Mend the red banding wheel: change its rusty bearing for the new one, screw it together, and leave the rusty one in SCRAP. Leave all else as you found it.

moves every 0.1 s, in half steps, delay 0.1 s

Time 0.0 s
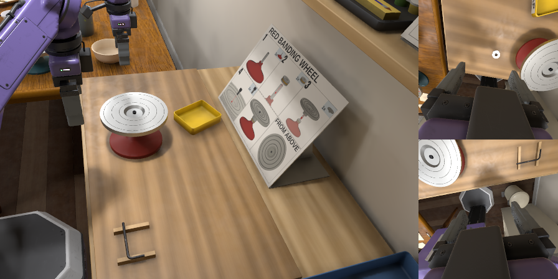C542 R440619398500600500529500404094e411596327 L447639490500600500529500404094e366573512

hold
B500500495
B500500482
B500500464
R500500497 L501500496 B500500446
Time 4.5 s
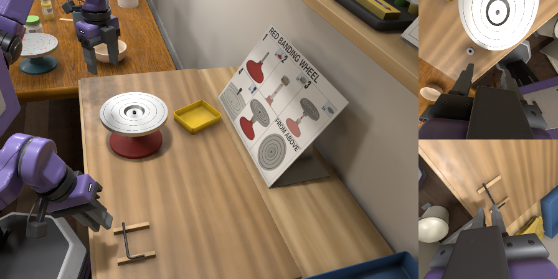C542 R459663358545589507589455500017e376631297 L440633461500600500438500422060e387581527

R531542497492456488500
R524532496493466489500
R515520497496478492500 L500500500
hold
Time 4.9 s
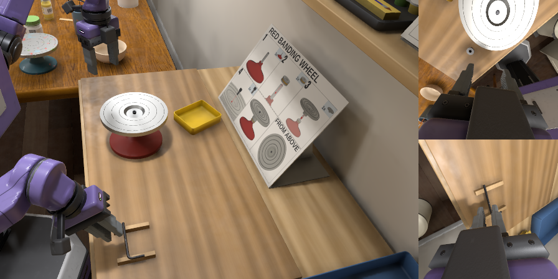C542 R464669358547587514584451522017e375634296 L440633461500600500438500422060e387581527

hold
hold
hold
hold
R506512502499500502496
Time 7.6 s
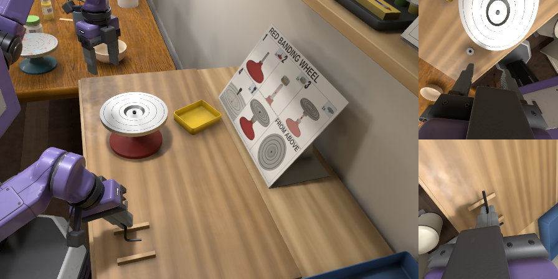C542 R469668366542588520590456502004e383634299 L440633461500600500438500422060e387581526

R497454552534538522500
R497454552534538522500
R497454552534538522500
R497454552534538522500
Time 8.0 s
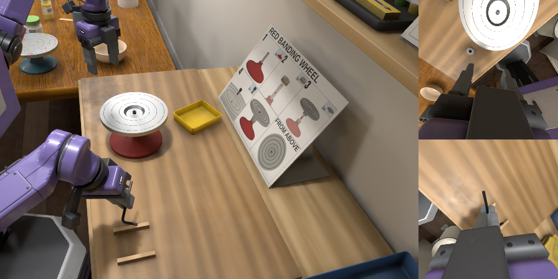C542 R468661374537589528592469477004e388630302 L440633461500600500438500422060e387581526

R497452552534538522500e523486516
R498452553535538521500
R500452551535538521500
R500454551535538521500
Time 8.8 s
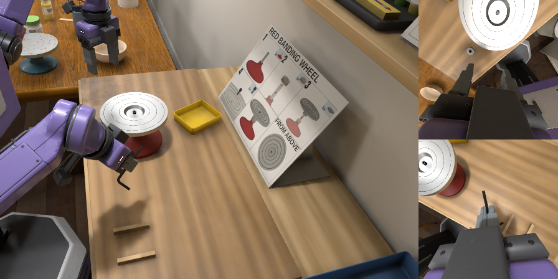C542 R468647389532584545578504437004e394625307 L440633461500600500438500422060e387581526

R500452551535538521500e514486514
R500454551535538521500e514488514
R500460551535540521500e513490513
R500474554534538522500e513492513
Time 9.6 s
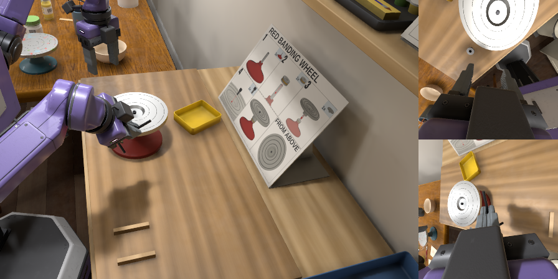C542 R469638404535574558546540421004e398622310 L440633461500600500438500422060e387581526

R501506560535538521500
R502504558532538521500
R502506558532538521500
R502506558532538521500e516496515
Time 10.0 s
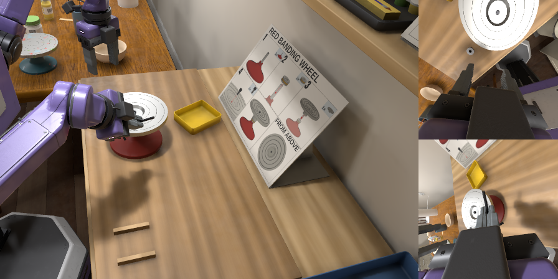C542 R469639414540567563521560423004e400621312 L440633461500600500438500422060e387581526

R502506558535540521500
R502506558535540521500
R502506558535540521500
R502506558535538521500
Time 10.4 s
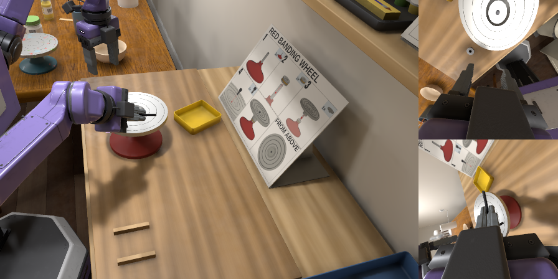C542 R470640423547560565499574432004e402620315 L440633461500600500438500422060e387581526

R500506557535538521500
R500506557535538521500e523490532
R502508555534538522500e526494534
R501514550529532518500
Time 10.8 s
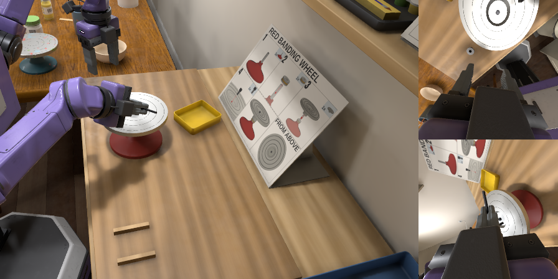C542 R470641431554554565479583448004e405617319 L440633461500600500438500422060e387581526

R503518538524526515500
R501522524
R500522513509510505500
R499516504
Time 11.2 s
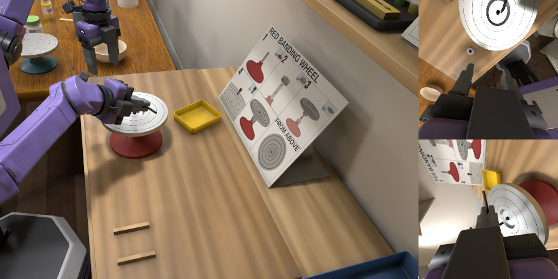C542 R470643437558551564467586462004e409617323 L440633461500600500438500422060e387581526

hold
hold
hold
hold
R503502500
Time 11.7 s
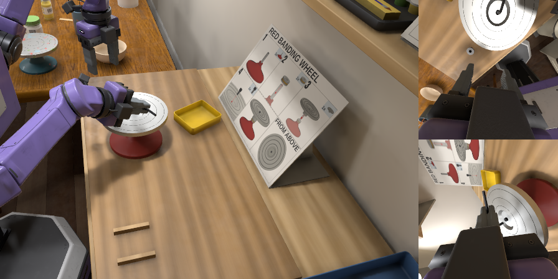C542 R470645437559550563465586464004e409618324 L440633461500600500438500422060e387581526

R506506502
R506510502
R504512501
R502512501
R500510500
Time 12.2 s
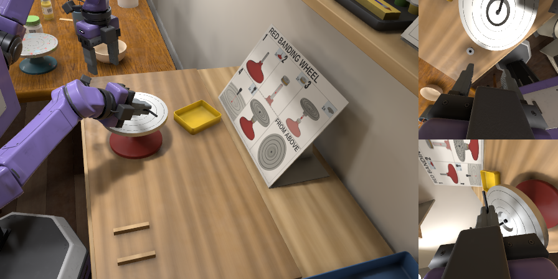C542 R471646438559550563466586463004e410619324 L440633461500600500438500422060e387581526

R500510500
R500512500500496500500
R502510504500486500500
R504508508500472500500
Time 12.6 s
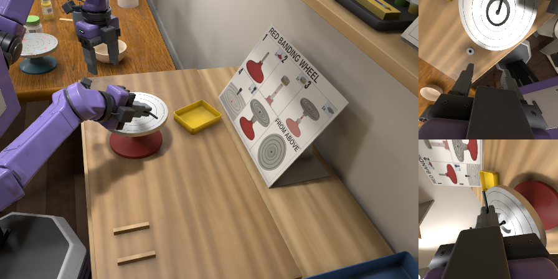C542 R471648438559550564466586463004e410620324 L440633461500600500438500422060e387581526

R506504512500462500500
R506504515498456499500
R506502518498454499500
R508502519500452497500
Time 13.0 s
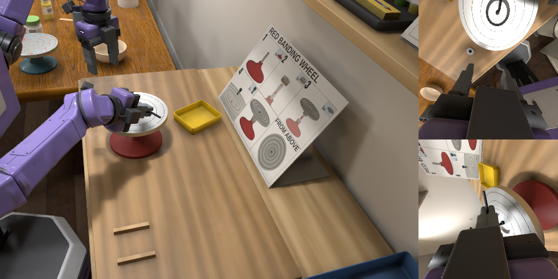C542 R472648439550550571470587460004e410621323 L440633461500600500438500422060e387581526

R506504521500452497500
R506504521500452497500e529564528
R504504521500452497500e529564534
R504504521500452497500
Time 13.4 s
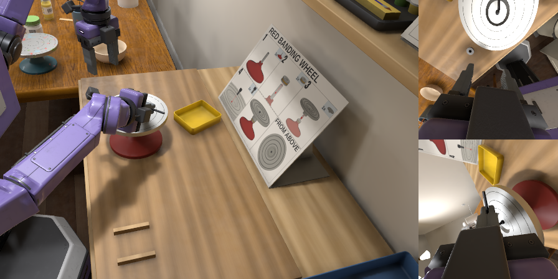C542 R472648441529550581482586453004e413628325 L440633461500600500438501422060e387581526

R501504521500452497500
R501504521500452497500
R498504522500452497500
R498504522500454497500
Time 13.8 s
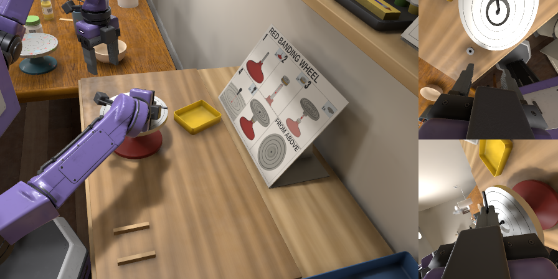C542 R473648444508550586494586450004e417635332 L440633461500600500438500422060e387581527

R497504516501466498500
hold
hold
hold
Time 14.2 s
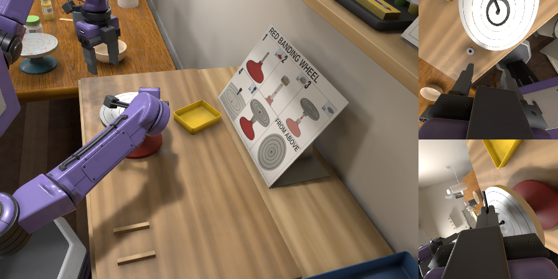C542 R472648447492550586503587450004e421638339 L440633461500600500438500422060e387581527

hold
hold
R501502496498512499500
R503500490500524500500e486496463
R502496488499526502500e486494463
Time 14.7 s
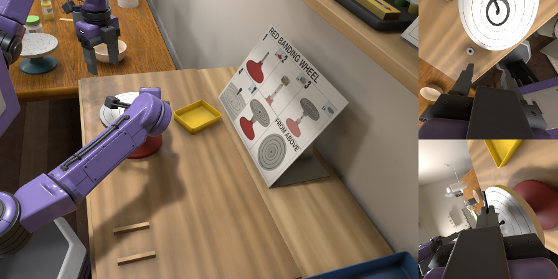C542 R472648447491549586504587451004e421638340 L440633461500600500438500422060e387581526

R502492491499518504500
R501482496
R499472494500502500500
R497466482496494492500
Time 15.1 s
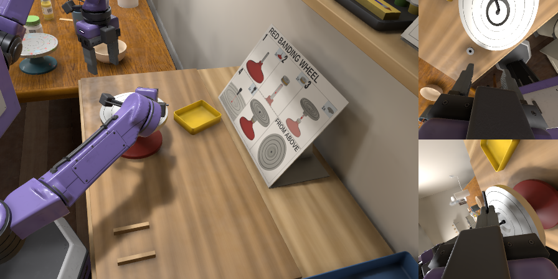C542 R473647445500550587497587450004e419637335 L440633461500600500438500422060e387581526

R495464462491488485500
R492472434485478480500
R491482410480472474500e484484469 L500500500500508500500
R489490393477466471500e481488464 L500500500500546500500e529530521
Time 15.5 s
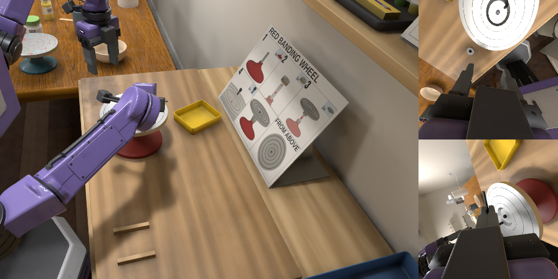C542 R472643441499553585504585447004e418634334 L440633461500600500438500422060e387581526

R489496386475464470500e477488461 L500500500500592500500
R489498383474462469500e479484465 L500500500499630502500
R491500384472462467500e480480468 L502500501499648502500
R491500384472462467500e478484467 L500500500499656502500
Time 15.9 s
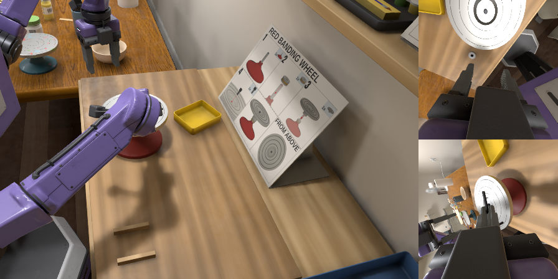C542 R470641425494563578526576441004e415632328 L440633461500600500415500447060e392586530

R491500384472462467500e478484470 L500500500500658500500
R493508394472462467500 L500500500500660500500
R494518405472464467500 L500502500500658500500
R496528422472464467500 L500500500500658500500
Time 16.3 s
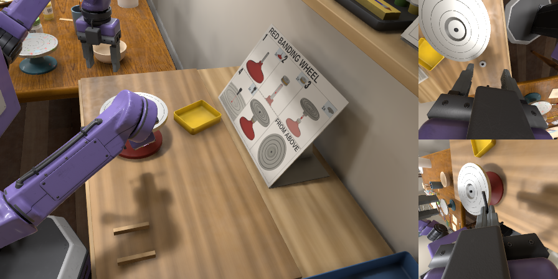C542 R469641408492574567550561438004e411629323 L440633461500600500403500525060e398594533

R497536433474464466500 L500500500500658500500
R498540442474464466500 L500500500500660500500e535548505
R498542445475464464500 L500500500500660500500
R501542444475464464500 L500500500500660500500
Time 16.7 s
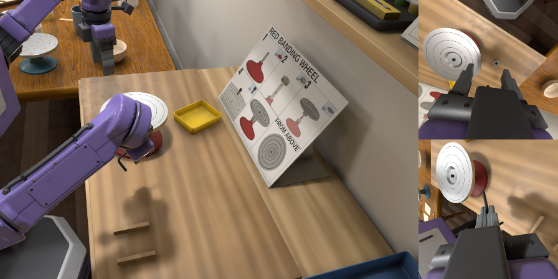C542 R468645398494582556568545442004e409629320 L440633461500600500443500583060e403600534

R501540444476466466500e482520478 L500500500500660500500e535550498
R500540446476466466500 L500500500500660500500
R500540446476466466500 L500500500500660500500
R500542446475464464500 L500502500500658500500e521530496
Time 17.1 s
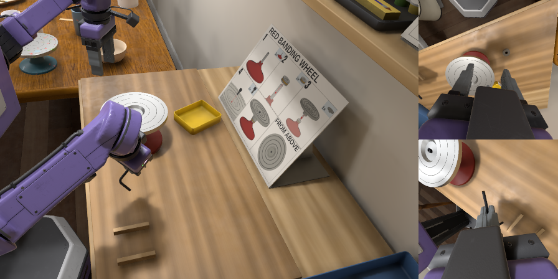C542 R468652389501590544585522453004e406631316 L440633461500600500533500594060e409607533

R503540446475464464500 L500502500500658500500e513518497
R502538447475464464500 L500500500500658500500e507510498
R502538447475466464500 L501500498500652500460
R502538447475466464500 L513506490502614501460
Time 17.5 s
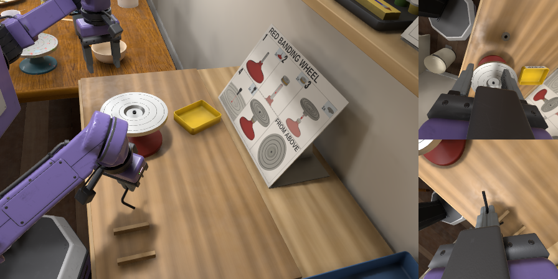C542 R469658381511594533595500468004e402635312 L440633461500600500591500540060e411612533

R502538447476466466500 L532514477502570501468
R502538447476466466500 L556526456
R503538446476466466500e454528468 L579536438
R504536447475466464500e451528468 L595544427
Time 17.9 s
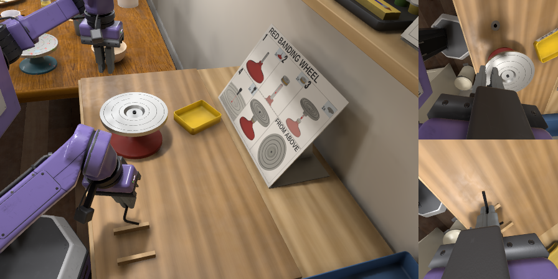C542 R469664373523594524597479487004e396638307 L443634459500600500600500492013e415614529

R504536447475466464500e448526468 L597550424
R505534450475466464500e443526469 L583556436
R503536451476466466500 L563560451
R501536457480470471500 L538554469
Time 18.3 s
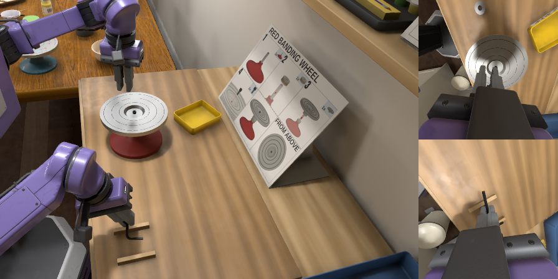C542 R469670365537591518592462507004e389643302 L457641448499600501600501490013e424620517

R501538467483476476500 L520546485
R499534479
R500528490
L500506500
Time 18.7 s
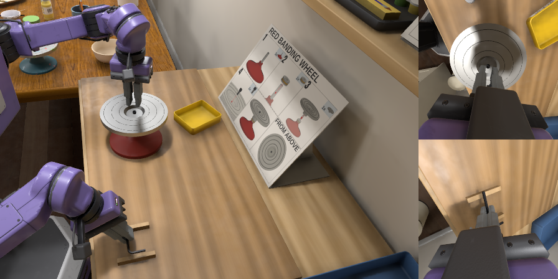C542 R470675360547587515584451524004e381645299 L461649444500600501600501491013e427626513

L500502500
hold
hold
hold
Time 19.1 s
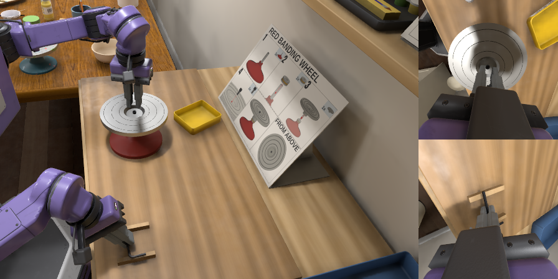C542 R470677359547587515583450525004e380645299 L462649444500600501600500491013e427626514

R497504500 L498510499
R497508500498500499500 L498520499
R497512500 L498530499497500500500
R497512500 L498532499
L498530499
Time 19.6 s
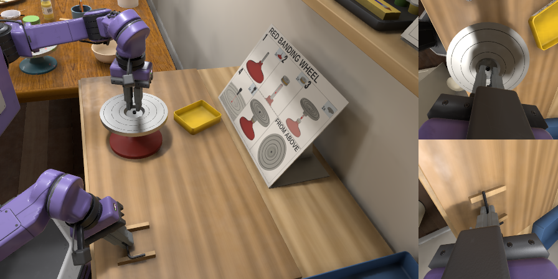C542 R469678359548587514583450525004e380645299 L461652444500600500600500491013e427628514

R500506500501500498510 L498524499
hold
R498500499 L501508498500500500487
R493488497
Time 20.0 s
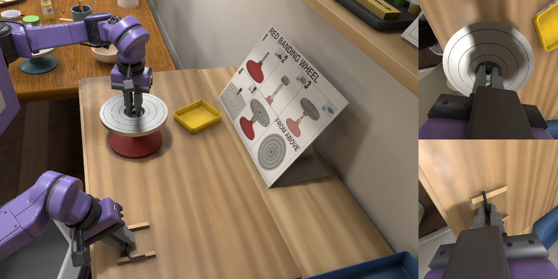C542 R469679359548586515582449525014e379645298 L461656444500600499600500491010e427632514

R483472496500500503500 L500502500500492500500
R474456500504502508500 L500502500500454500500
R472448509509506515500 L500502500500408500500e494466508
R476456520517512524500 L500502500500368500500
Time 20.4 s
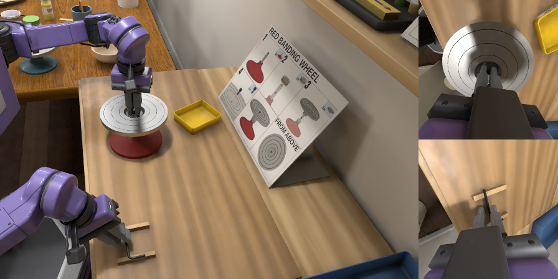C542 R467675359547587515583451525014e378644298 L461656444500600499600500500009e427631515

R483466530522518533500 L500502500502348501500e487446513
R489474540525522539500 L500502500502340501500
R492478545527522543522 L500502500502338501500e485444509
R492480548527522543500 L500502500500338500500
